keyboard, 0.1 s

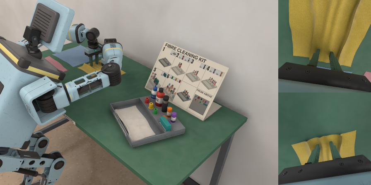R -131 905 1534, 0 100 0, -74 0 -67, 32. L -255 905 1671, 0 100 1, -73 1 -68, 32. Base. Camera 920, 3 56 83, 100 -6 0

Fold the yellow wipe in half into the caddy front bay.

R> f2 L> f2 w1
